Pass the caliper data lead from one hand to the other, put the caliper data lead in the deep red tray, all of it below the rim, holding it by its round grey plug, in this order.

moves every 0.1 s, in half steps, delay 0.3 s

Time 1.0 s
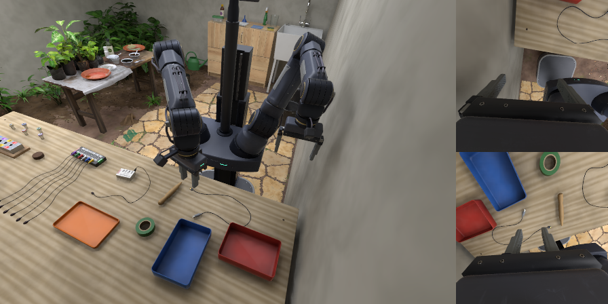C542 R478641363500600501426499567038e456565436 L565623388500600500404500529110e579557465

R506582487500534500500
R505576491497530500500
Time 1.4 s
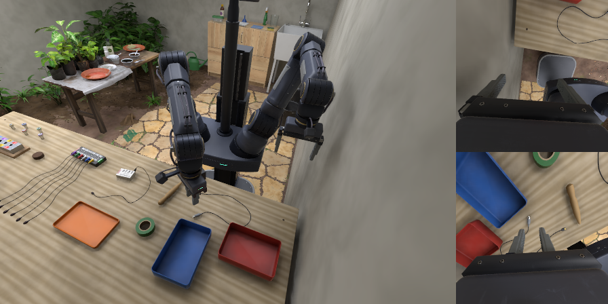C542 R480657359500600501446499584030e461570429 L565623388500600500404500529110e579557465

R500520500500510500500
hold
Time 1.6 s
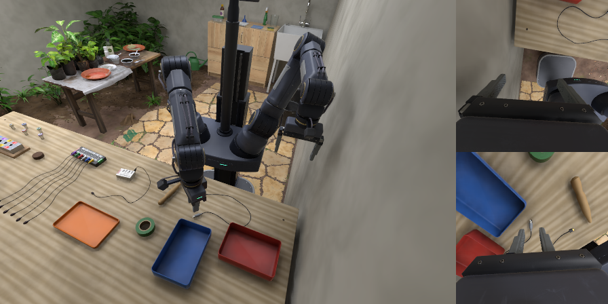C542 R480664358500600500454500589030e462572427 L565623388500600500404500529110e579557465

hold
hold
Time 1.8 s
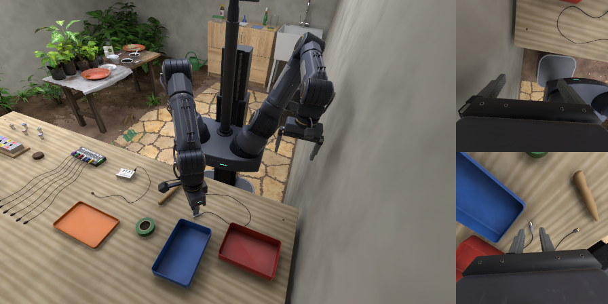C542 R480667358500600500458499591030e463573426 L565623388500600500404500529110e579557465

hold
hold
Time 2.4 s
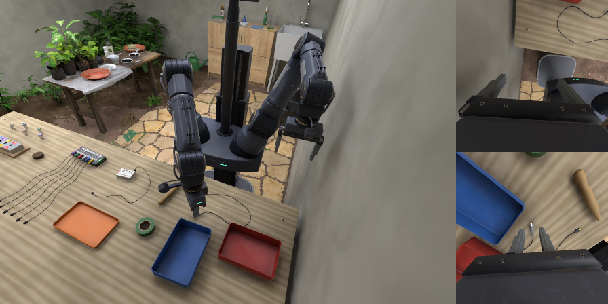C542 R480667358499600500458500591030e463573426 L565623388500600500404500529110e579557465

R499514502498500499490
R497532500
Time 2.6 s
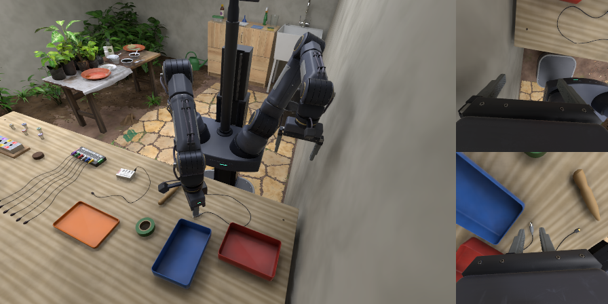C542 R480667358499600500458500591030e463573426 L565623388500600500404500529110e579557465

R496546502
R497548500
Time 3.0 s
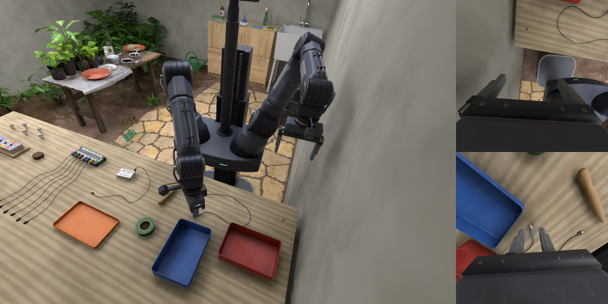C542 R480673358500600500458500591020e463575424 L565623388500600500404500529110e579557465

R499508502
hold
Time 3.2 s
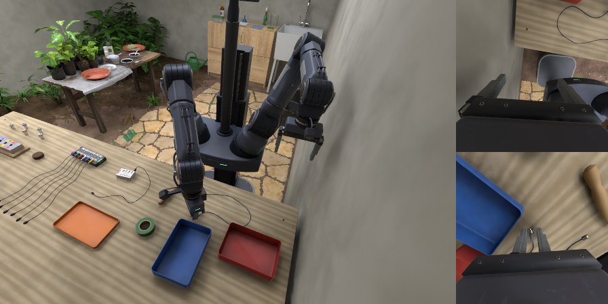C542 R480677358500600500458500591020e464577422 L565623388500600500404500529110e579557465

hold
R497500503500500500480
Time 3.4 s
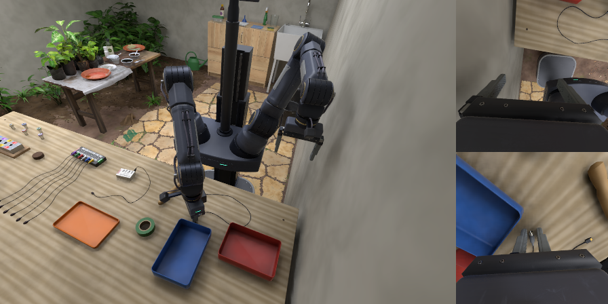C542 R480678358500600500458500591020e464577422 L565623388500600500404500529110e579557465

hold
hold
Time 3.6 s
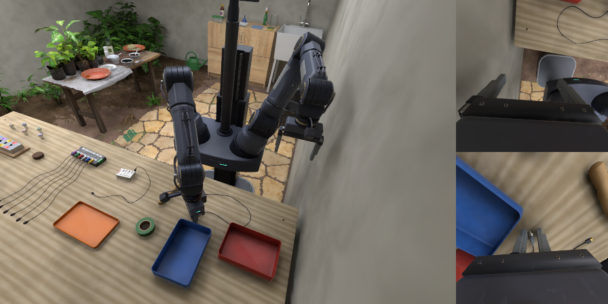C542 R480678358500600500458500591020e464577422 L565623388500600500404500529110e579557465

hold
hold
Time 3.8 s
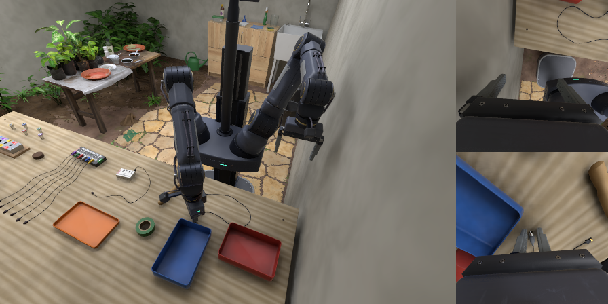C542 R480678358500600500458500591020e464577422 L565623388500600500404500529110e579557465

hold
hold
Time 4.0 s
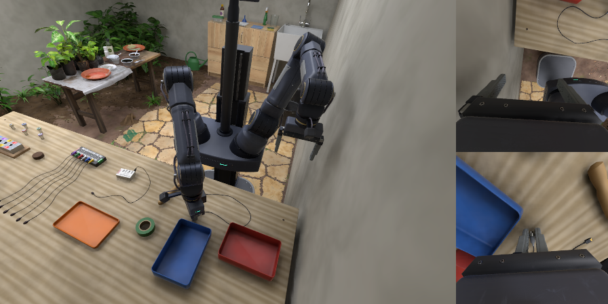C542 R480678358500600500458500591010e464577422 L565623388500600500404500529110e579557465

hold
R502490501 L494492500
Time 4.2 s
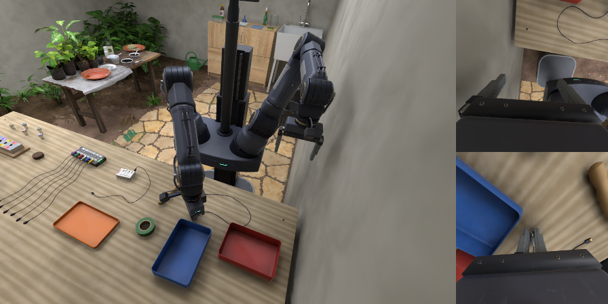C542 R480678358500600500458500591010e464577422 L565623388500600500404500529110e579557465

R502478501500498500500 L491484498497500500493
R501458498493492499500 L485470492495502503500
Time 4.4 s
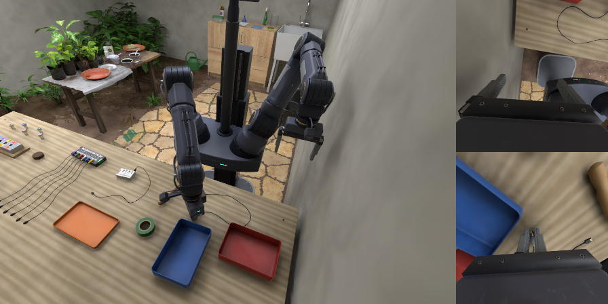C542 R480678358500600500458500591010e464577422 L565623388500600500404500529110e579557465

R501442498486486498500 L481458491492504506487
R503426500479480497500 L476446487488506508500
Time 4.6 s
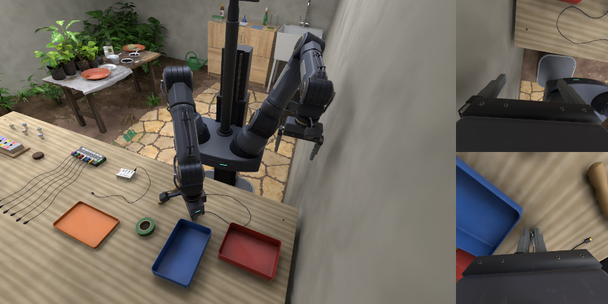C542 R480677358500600500458500591010e464577423 L564621388500600500404500529110e579557465

R504420501474476499500 L475438483485506511493
R506418502473474498500 L472436481484506512500
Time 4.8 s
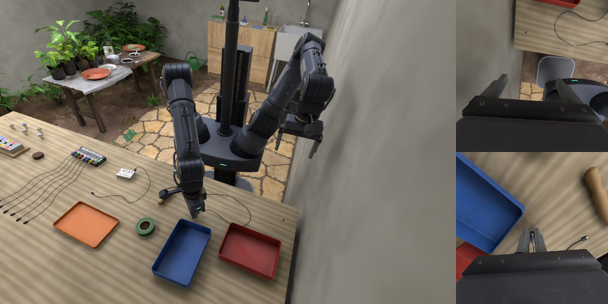C542 R480671357501600495453505588010e462573426 L563617387498600497405499530097e580557465

R509416502471474496500 L470434479483506514493
R506414502471474496500 L470438479481508513500
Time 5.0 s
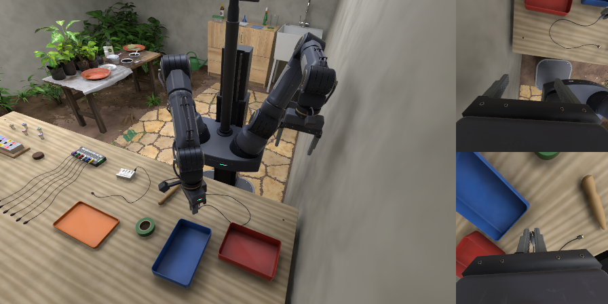C542 R480663357502599487446512583010e460568432 L560611385494600492405497532090e580558466

R509414502472474499500 L472440481481508513494
R509412502472474499500 L473442482480508514500
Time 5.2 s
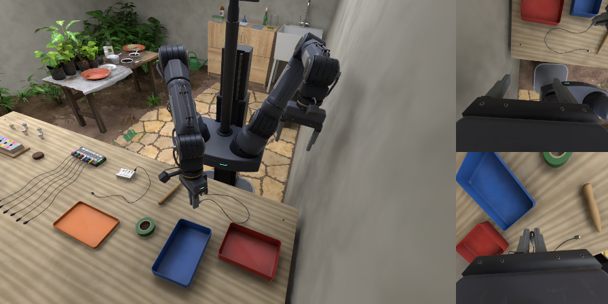C542 R481655357505597477439521576010e457563438 L557605382489598486406494535083e580558466

R510416504473474498500 L475446483480508514494
R512412505473474498500 L475448483481508515500
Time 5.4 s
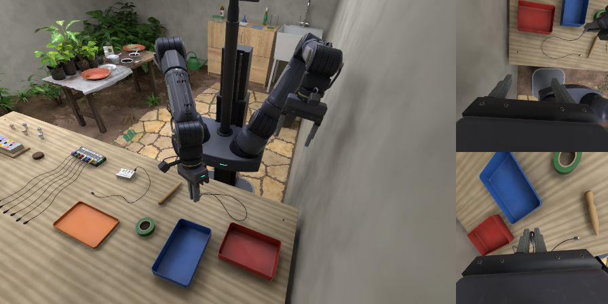C542 R482646357508594468432529567010e454560445 L554598380484597480408493538077e581558466

R512412505473474498500 L475448483483506514495
R512412505471474496500 L475450483481506513500
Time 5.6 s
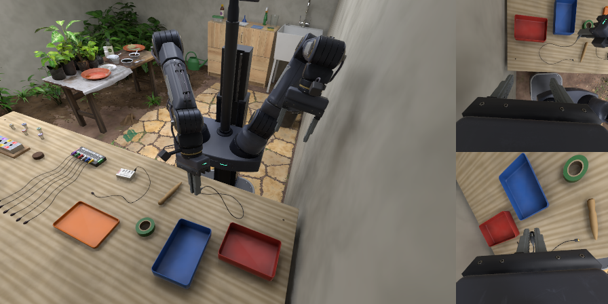C542 R483637357512591459426536558010e450557450 L552593378479594474409491541071e581558467

R512412505471474496500 L473450485481508513494
R514412505473474498500 L475452486481508513500
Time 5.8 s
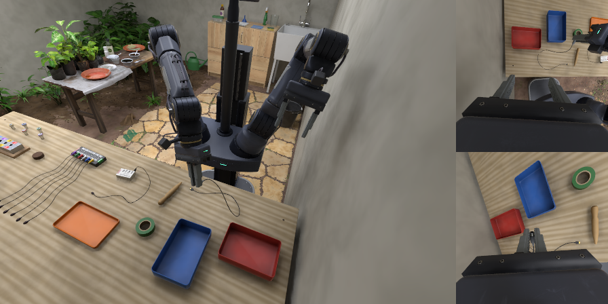C542 R485628358517586452422541547010e447555455 L549588376473591469411489544066e582558467

R516412503472474499500 L476454485483508514495
R516412503471474496500 L478454486481508515500
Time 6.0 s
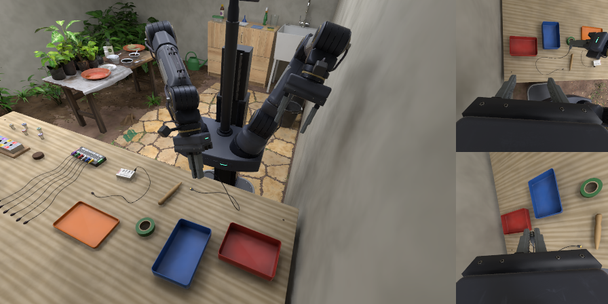C542 R486619358523581445419547535010e443554460 L547583374468588464413488547060e582559467

R516412503471474496500 L476454485480508514495
R517414505473474498500 L478456486480506514500
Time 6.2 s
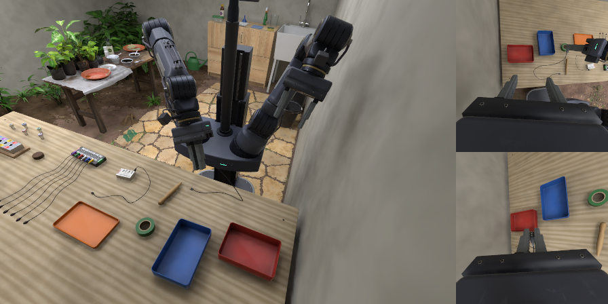C542 R488610358528575440416550522010e440554464 L544578372463584459415487550055e582559467

R519414503473474498500 L478458486481506513495
R519416503471474496500 L479458487481508513500
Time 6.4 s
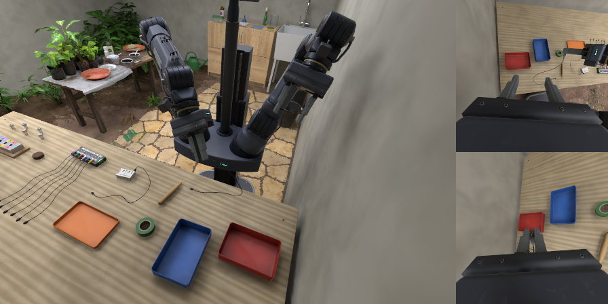C542 R489601358535568436415552509010e437553467 L542573371458578455417486554050e583559467

R519416503470474498500 L478458486481508513495
R520416502470474498500 L479460487481508515500
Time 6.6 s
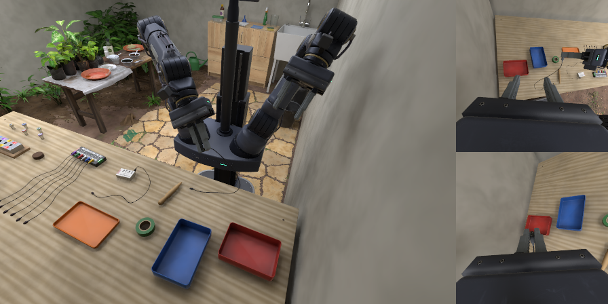C542 R491592359542562433415553496010e434554469 L540569369453573451419486556045e583559467

R520420502473474498500 L479460487481506515495
R521420500471472496500 L478460489480508514500
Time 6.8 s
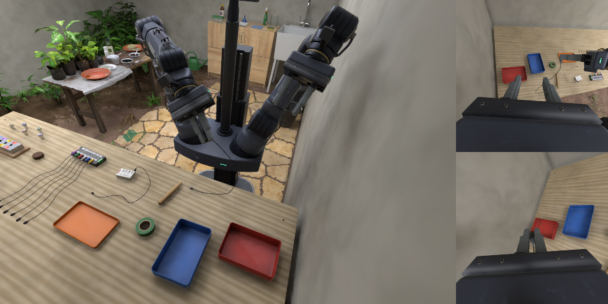C542 R493584359549554431417553482010e432554470 L538565367448568447421486560040e584559467

R520422499471472496500 L478460489481508513495
R520426499473474498500 L479462490483508514500
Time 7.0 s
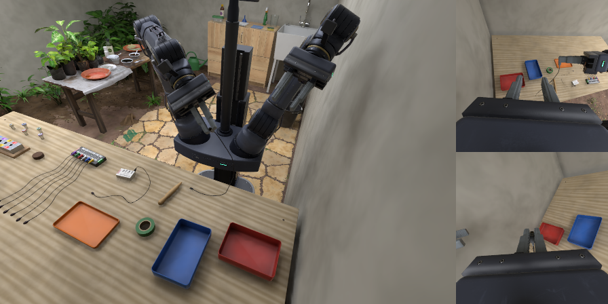C542 R495576358555547431419551470010e431554470 L536561366444561445423486563035e584559467

R521424497470474498500 L481462489481508515500
R521428497470474498500 L481464489480506514500
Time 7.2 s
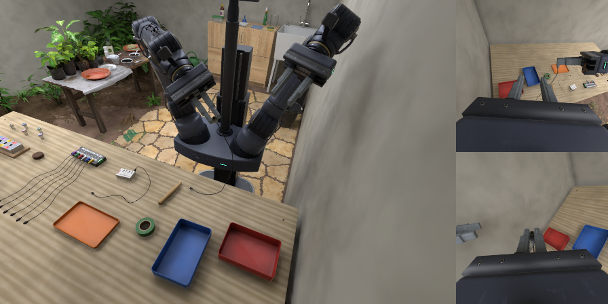C542 R498568358562540433423548457010e430555469 L533557364439555442426487566030e585560466

R521432494471474496500 L479464490481506513500
R521432494471474496500 L479464490481508513500
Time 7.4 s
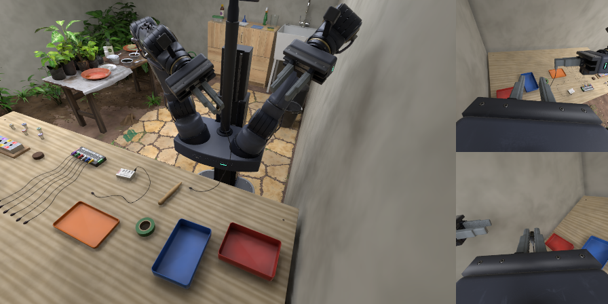C542 R500560358569532435428543445010e429556466 L531553363435547441428487569030e585560466

R522434493473472498500 L482464490483508514500
R524438491473472498500 L481466491483508514500
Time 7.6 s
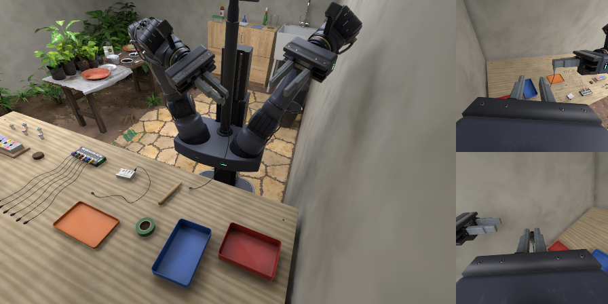C542 R502553357575525439434538435010e428557463 L529550361432540439430489571030e585560466

R523440489471472496500 L481466491480508514500
R523444489471474496500 L481468491480508514500
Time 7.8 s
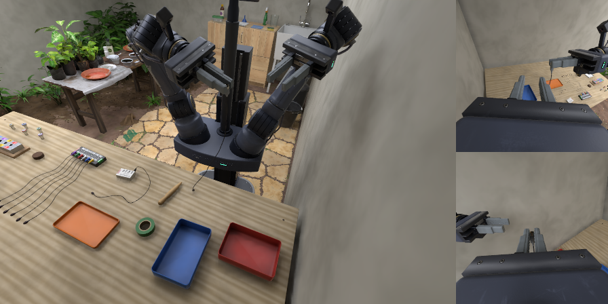C542 R504546356581519444441532426010e428558458 L528546360428533439433490574030e586560465

R522446487471474496500 L483466493480506514500
R520452486473476498500 L483468493483506514500
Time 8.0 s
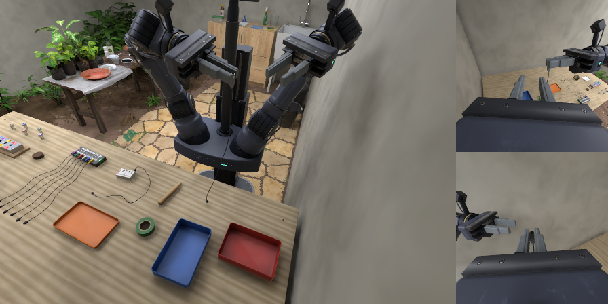C542 R507540355586513451449524417010e428560451 L526543359425526439436492576030e586560464

R519458487476478497500 L483468493483508514500
R516466488479482497500 L484472494484508512500
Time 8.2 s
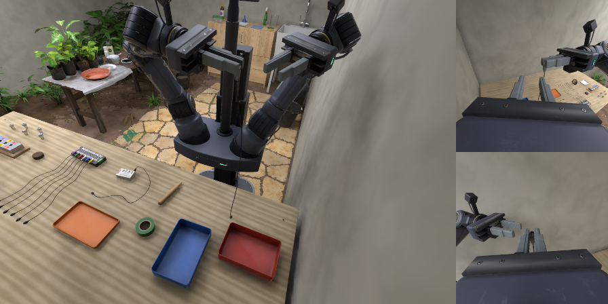C542 R509535353590508458457516411010e430563444 L524539358422518439438495578030e587560463

R512474492484486497500 L486474495485506511500
R507484495489490498500 L489482498488504508500
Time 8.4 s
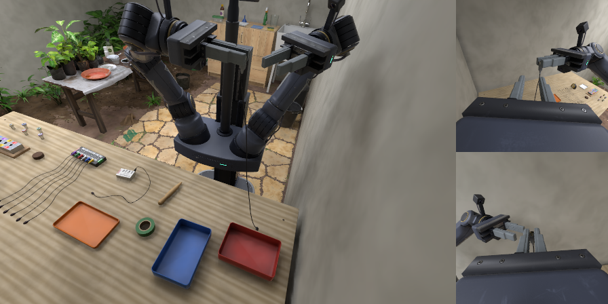C542 R511531351594504465465508407010e434567436 L522536356420510441440496580030e587560461

R504490498493494499500 L492488501492502506500
hold
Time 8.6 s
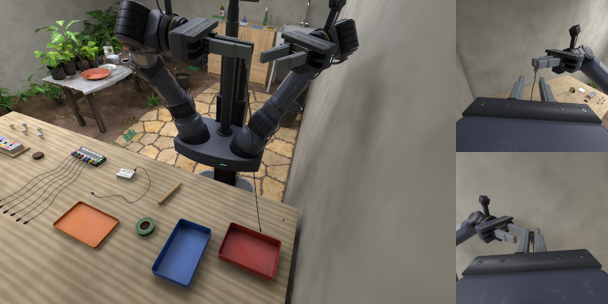C542 R513528350595501470470503405010e439570431 L521534356418504442442498582030e587560460

hold
hold
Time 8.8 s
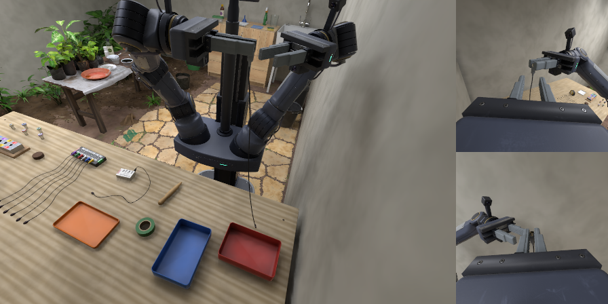C542 R513527349596500472472500404010e441571428 L520533355418500443443499582030e587560460

hold
hold
